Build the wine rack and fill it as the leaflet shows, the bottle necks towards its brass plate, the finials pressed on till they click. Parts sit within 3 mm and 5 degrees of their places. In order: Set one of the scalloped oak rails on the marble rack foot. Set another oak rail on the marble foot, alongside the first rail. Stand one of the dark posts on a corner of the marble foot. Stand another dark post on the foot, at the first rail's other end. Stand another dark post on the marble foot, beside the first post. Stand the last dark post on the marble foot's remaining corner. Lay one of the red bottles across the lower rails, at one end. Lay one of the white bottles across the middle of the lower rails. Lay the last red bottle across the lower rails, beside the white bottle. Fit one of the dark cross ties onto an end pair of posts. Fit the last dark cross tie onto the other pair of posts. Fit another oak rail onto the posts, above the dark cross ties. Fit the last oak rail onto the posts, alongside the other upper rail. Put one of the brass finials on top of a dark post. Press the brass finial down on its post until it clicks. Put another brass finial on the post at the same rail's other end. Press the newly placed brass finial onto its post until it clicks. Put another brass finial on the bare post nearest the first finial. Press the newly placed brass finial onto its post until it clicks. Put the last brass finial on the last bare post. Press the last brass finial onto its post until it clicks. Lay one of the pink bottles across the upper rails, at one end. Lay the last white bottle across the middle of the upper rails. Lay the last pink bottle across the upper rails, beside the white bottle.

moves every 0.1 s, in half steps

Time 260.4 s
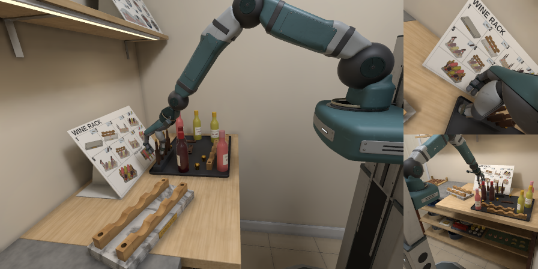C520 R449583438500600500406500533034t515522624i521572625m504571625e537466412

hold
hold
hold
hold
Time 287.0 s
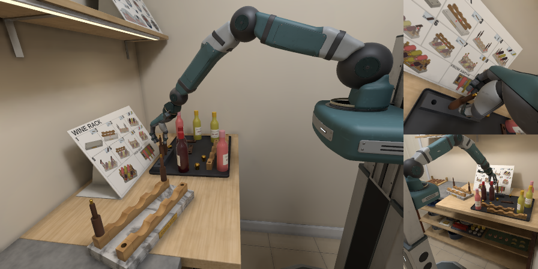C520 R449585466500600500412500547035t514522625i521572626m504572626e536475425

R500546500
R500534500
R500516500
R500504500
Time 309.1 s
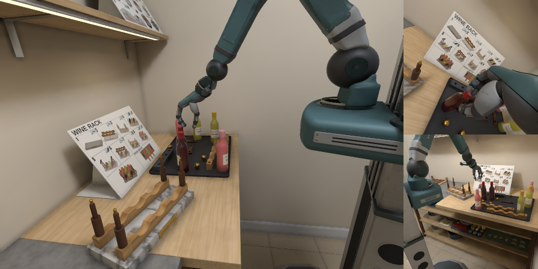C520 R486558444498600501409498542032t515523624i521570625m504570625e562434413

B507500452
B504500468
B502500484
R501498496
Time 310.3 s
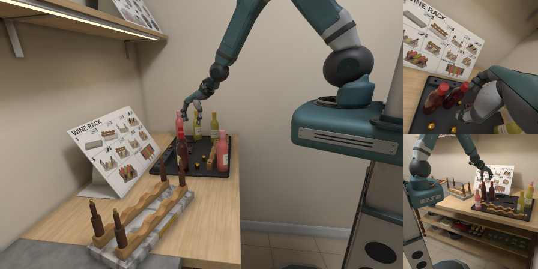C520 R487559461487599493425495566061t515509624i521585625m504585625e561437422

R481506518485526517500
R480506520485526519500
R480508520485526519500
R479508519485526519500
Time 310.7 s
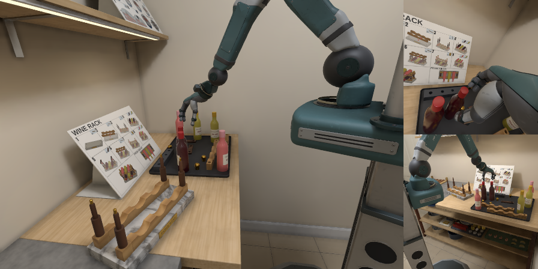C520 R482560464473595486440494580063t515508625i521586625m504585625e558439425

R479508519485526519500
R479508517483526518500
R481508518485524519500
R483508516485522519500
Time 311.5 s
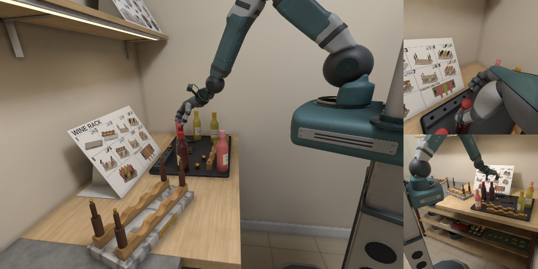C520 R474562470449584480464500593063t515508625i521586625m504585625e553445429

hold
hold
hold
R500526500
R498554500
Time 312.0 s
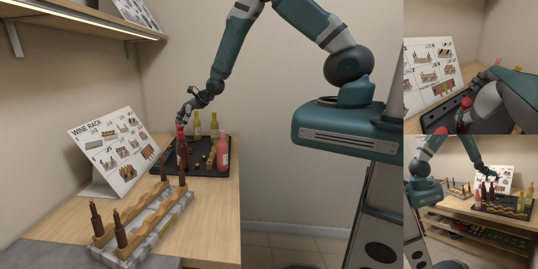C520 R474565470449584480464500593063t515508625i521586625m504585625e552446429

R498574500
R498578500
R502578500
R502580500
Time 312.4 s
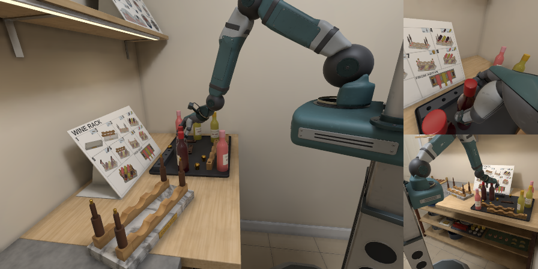C520 R474582470449584480464500593063t515508625i521586625m504585625e544457434

R501580502
R500576500
R502560500
R502542500
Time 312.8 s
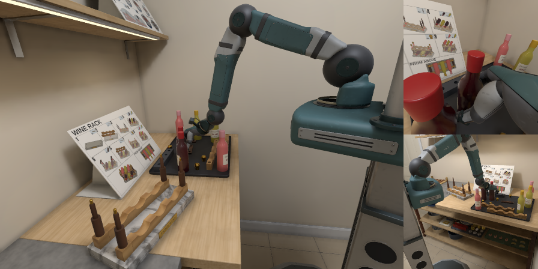C520 R474596469449584480464500593063t515508625i521586625m504585625e537469439

R501524502
hold
hold
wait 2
Rt500507500i500493500m501494500
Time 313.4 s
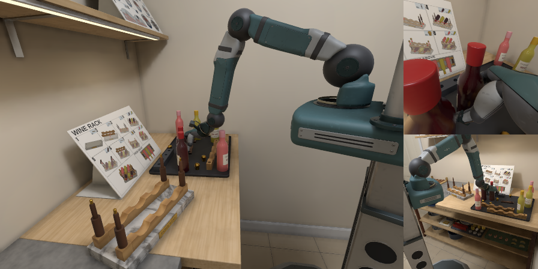C520 R474598470449584480464500593063t515508625i521586625m504585625e536472439

Rt500513500i500487500m501488500
Rt500505500i500497500m500499500
Rt501517497i499490499m500495499
Rt502529493i499483497m500492498
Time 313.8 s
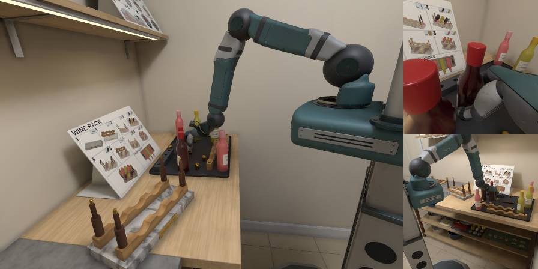C520 R474598470449584480464500593044t515518624i521577625m504578625e536472439

Rt503539487i499475494m500486497
hold
Rt504539486i499472492m500485496
Rt504536488i499474493
Rt503532490i500477494m501487497
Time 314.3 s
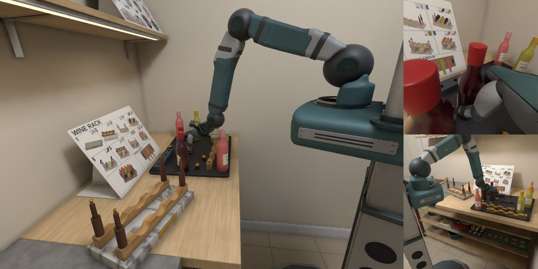C520 R474598470449584480464500593042t515520624i520576625m503577625e536472439

Rt502528492i500481496m501489498
R500494498t501522495i500485498m501492499
R500470500t501518496i500488498m500493499
R500440500t501515497i500489498
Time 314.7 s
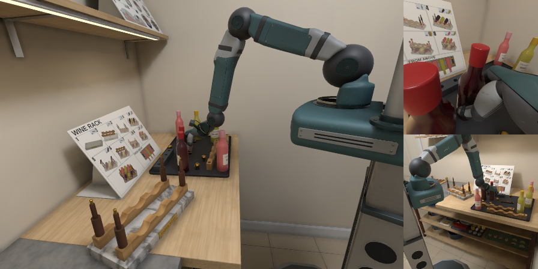C520 R474596470449584480464500593043t514519624i521576626m504578626e537470439

R500418500t502513497i500490498m500494498
R502406499
R500402500t503519496i499488498m500493498
R500404500t503526494i499484497m500491498
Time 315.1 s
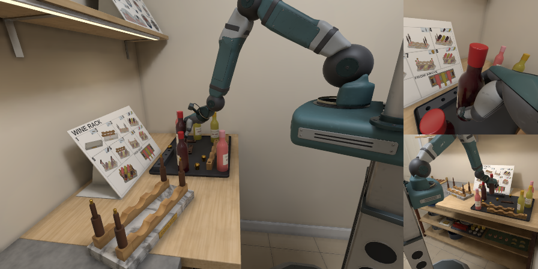C520 R474578470449584481464500593043t515518624i521576625m504577625e545456434

R500406500t503531492i499481496m500490498
R499406498
R498404500m501489497
R499404498t503528493
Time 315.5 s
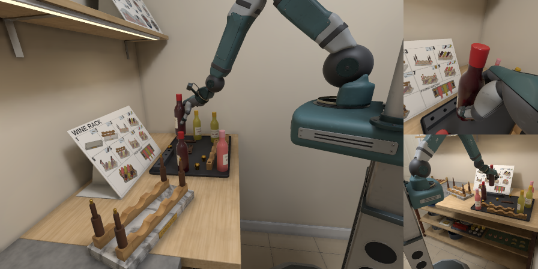C520 R474558470449584480464500593043t515519624i521576625m504577625e555443427

R498400491502496499500t503526493i500483496m501490497
R496400483507492498500t503524495i500485497m500491498
R492420465513482497500t503522495i499486497m500492498
R488450449517474496500t503521496i499487498
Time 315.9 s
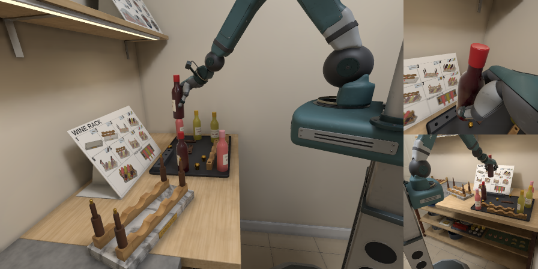C520 R473539466451585481458496591043t515518624i521575625m504577625e565433419

R484484440522470495500t502520496i499488498m500493499
R483506436522468495500t502519496
R484516434523468498500
R484520434523470498500m501493498
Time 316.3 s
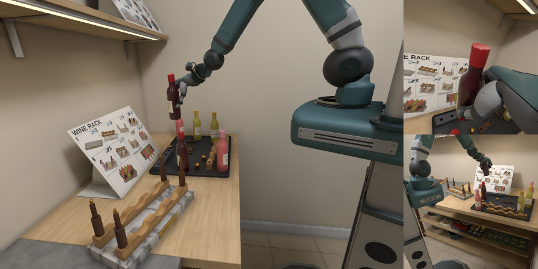C520 R470539454458590486439484577043t515518624i521576625m503577626e565432415

R484522434523470498500
R486522434523470498500
R486520434523470498500t502520496
R486520434523470498500
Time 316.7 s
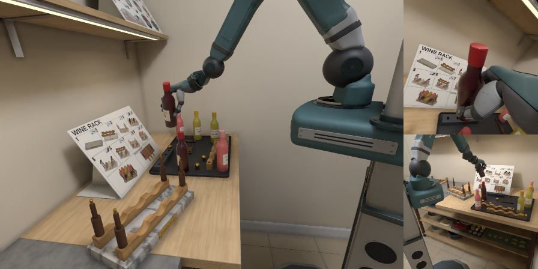C520 R467544441462592493423473558043t515518624i521576625m504576625e561434412

R486522434523470500500t502521495i500487497
R486522434525470500500
R486522432525470500500
R486522432524470502500t501523495i499486497m500493498
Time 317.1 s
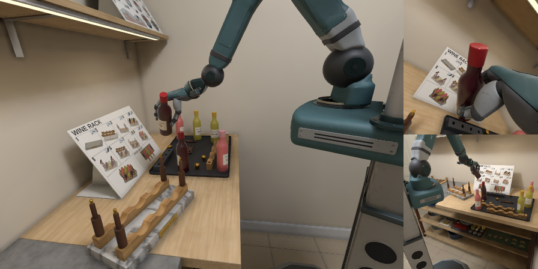C520 R464549428464593502413465534043t515518624i521575625m504576625e556436409

R486522432524470502500t502524495i499485497m500492498
R488524433524472502500t502525494
R488524433524472502500
R488524433524472504500
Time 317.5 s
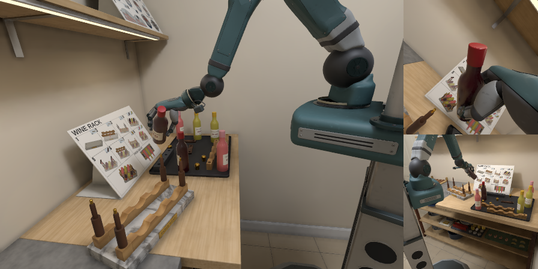C520 R461554415461591511409460508043t515518624i521575625m504576625e550440405

R488522433526472505500t502524495
R488522433526472505500
R489524431526472505500
R489524431525472506500
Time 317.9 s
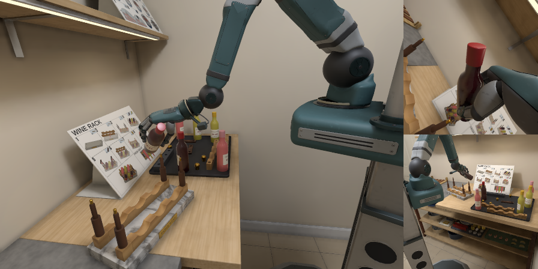C520 R458560402455587519411458481043t516518624i521575625m504576625e544444400

R489524431527472509500t501523495i500486497
R491526432527472509500
R491526432527474509500
R491524432527474509500
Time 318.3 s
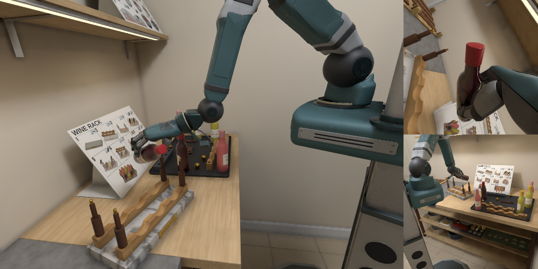C520 R455565389445580526420460456043t516518624i521575625m504576625e538451393

R491526432526474511500
R489526431526474511500
R489528431526476511500
R489526431526476513500
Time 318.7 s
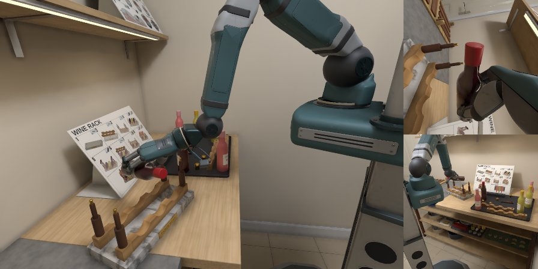C520 R452571375435569530433465435043t516518624i521575625m504576625e533458385

R491528430528476513500
R493532430528476513500
R492548436523480514500
R493564447519484513500
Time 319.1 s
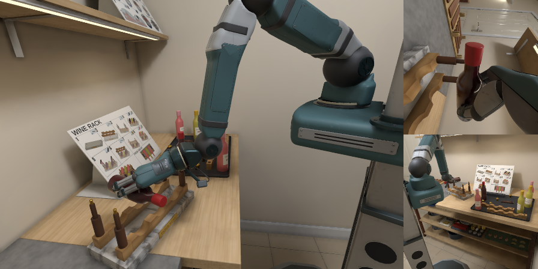C520 R449578361423556531448474419043t516518624i521575625m504576625e528468377

R496566468511490507500
R502554486
R503530497
R504510499500500500500
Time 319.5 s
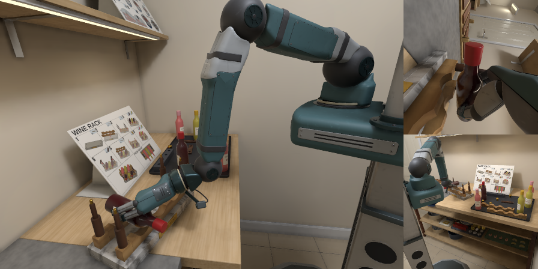C520 R449589357420552530453476415043t516517624i522575625m504576625e524480374

Rt500522495i499487497m500493498
hold
hold
Rt500524495i499486498
R500506500503500495500
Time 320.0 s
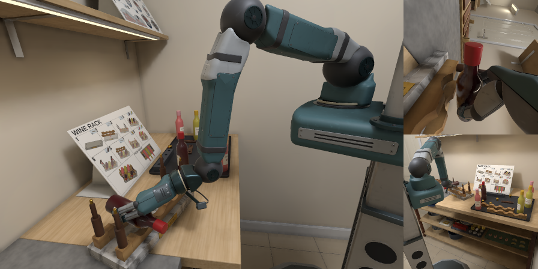C520 R449590357420552530453476415043t516518624i521575625m504576625e524480374

R498522501509498488500
R497530503509498488500
R500532502t499522495i500486497
R502522500
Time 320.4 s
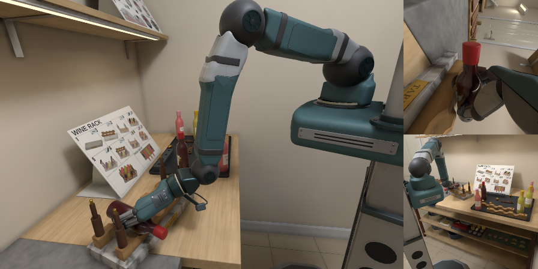C520 R448596358423556532452484414043t516518624i521575626m504576625e523483374

Rt499520496i500487497m501493499
R502500500
R502500500
hold
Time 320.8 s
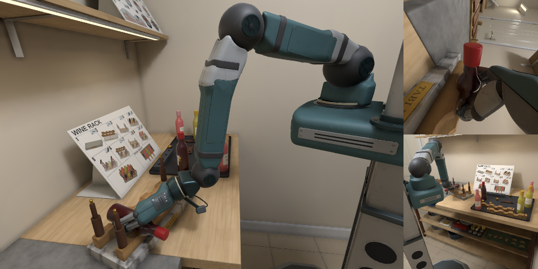C520 R448597358423556532452484414043t514518624i522575625m505577625e523484374

Rt502521496
R500500500t502516497i499491498m500494499
Rt501505500i500497500m500498500
Rt500499500i500501500m500501500
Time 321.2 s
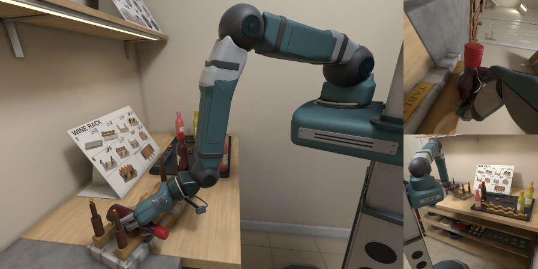C520 R448597357423556532452484414045t514517625i522576626m505577625e523484374

Rt500497500i500503500m500503500
R501500502t500496500i500505500m500505500
Rt501495500i499505500m500505500
Rt501497500i499503500
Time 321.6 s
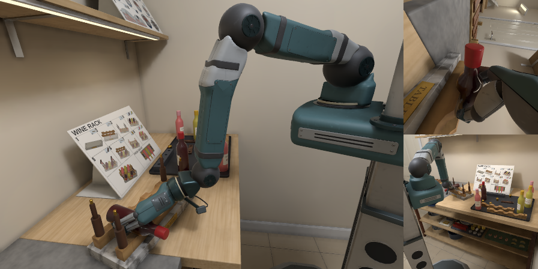C520 R449597358423556532452484414054t514512625i521581626m505582625e523484374

Rt501499500
Rm499501500
Rt500501500
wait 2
R500470500
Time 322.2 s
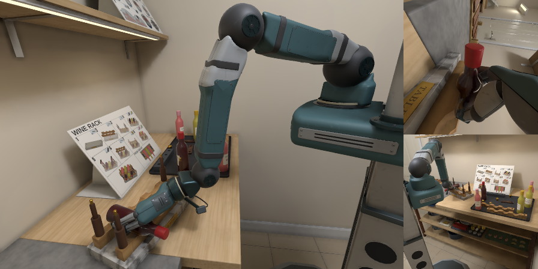C520 R449597358423556532452484414055t515512625i521581626m504583625e523484374

R500438502
R503416511500502500500m500498500
R506410526500504500500
R511424554502508499500
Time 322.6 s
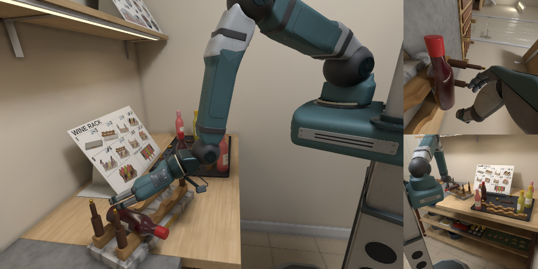C520 R449579361424556534451484415054t515512625i521581626m504582625e528470376

R516444583502514499500
R520460600502516500500
R520466606504518501500
R520468608504518499500
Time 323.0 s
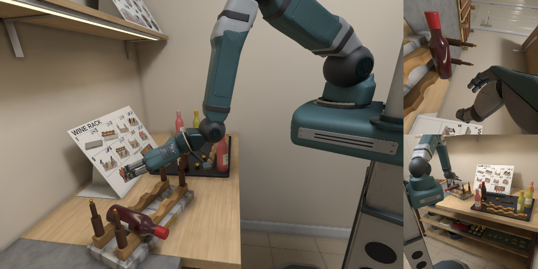C520 R454571381429555543441486421054t515512625i521581626m504581625e532459386

R519470610504520499500
R521470611502520499500
R521470611502520499500
R519470610504520499500
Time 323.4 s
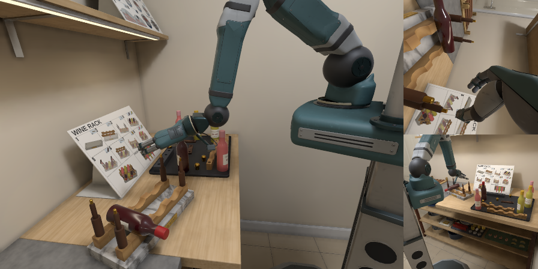C520 R459564404436555554430488430054t515512625i521581626m504581625e537452396

R521472611504520499500
R521474611502522499500
R521474611502522499500
R521478611502522499500
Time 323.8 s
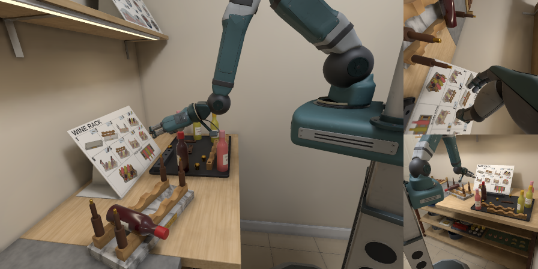C520 R464559426446554564420490441054t515512625i521581626m504581625e542447406

R522480613504522499500
R522484613504522499500
R522486613502522499500
R522490613502522499500
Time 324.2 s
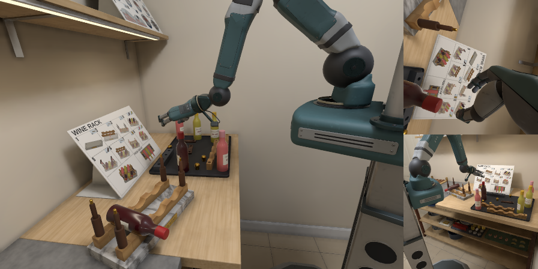C520 R469556449457553573412492454054t515512625i521581626m504581625e546445415

R522492613502522499500
R522496613502522499500
R522498613503520497500
R522500613503520497500
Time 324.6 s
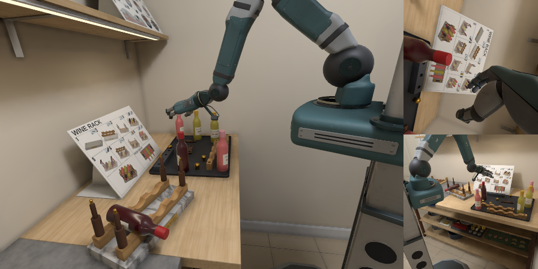C520 R474555473469553579406494467054t515512625i521581626m504581625e549445424

R524502614502520499500
R525506612502520499500
R523510611503518497500
R523510611503518497500
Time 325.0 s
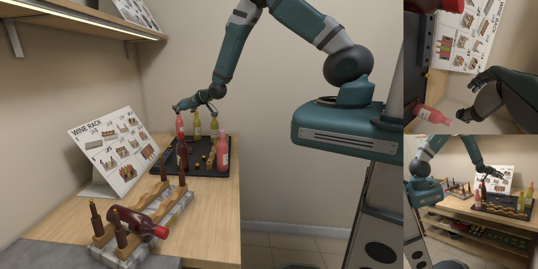C520 R479556496481552583402496480054t515512625i521581626m504581625e551449433

R523512611502518499500
R523514611502516499500
R523514609503516497500
R523514609501516496500
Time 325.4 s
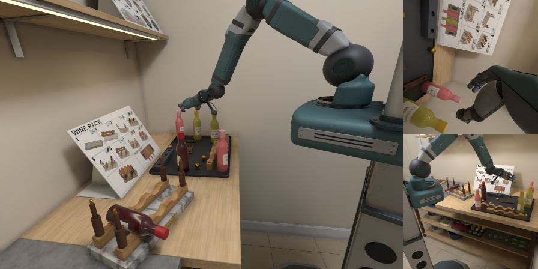C520 R484559519492551586400498492054t515512625i521581626m504581625e552456443

R522514609500514498500
R522514607502514499500
R522514601502512499500
R516510583500510498500
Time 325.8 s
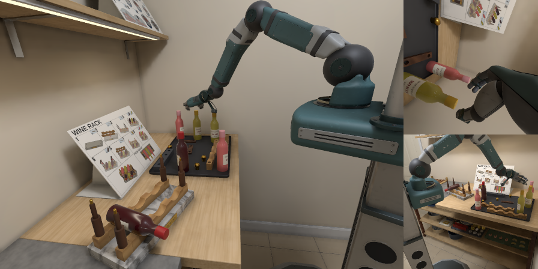C520 R489562541501550586400499502054t515512625i521581626m504581625e554464453

R511508561500506498500
R507504531
R502500509
R500498500500500500500
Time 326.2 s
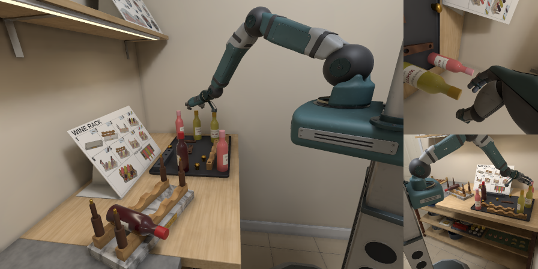C520 R490563547504550586400500504054t515512625i521581626m504581625e554468456

hold
R500506500t500495500i500504500m500505500
R498528501
R498556501
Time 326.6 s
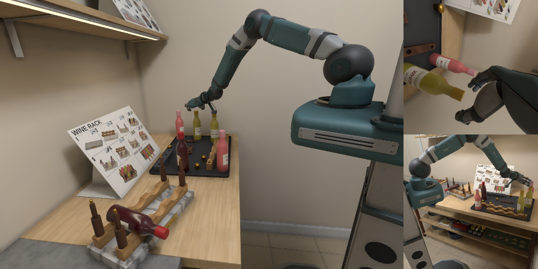C520 R490567547504550586400500504061t515509625i521585626m504585625e554470457

R498576500
R500582500
R500584500
R500584500
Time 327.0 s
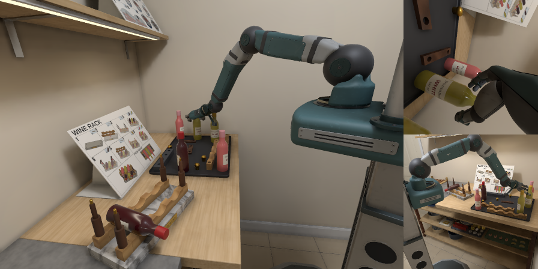C520 R490584548504550586400500504063t515508625i521585626m504586625e551482461

R499584498
R499580498
R499566498
R500548498
